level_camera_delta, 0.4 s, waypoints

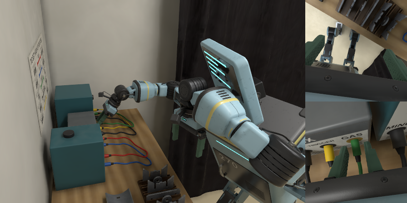R -272 680 1226, -59 78 -19, -30 0 95, 30. L 139 484 727, 0 100 0, -59 0 81, 110. Base. Camera 1615, 2 41 91, 100 -4 0

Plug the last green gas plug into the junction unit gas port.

R531433510500500499510 L500500500 B500500500
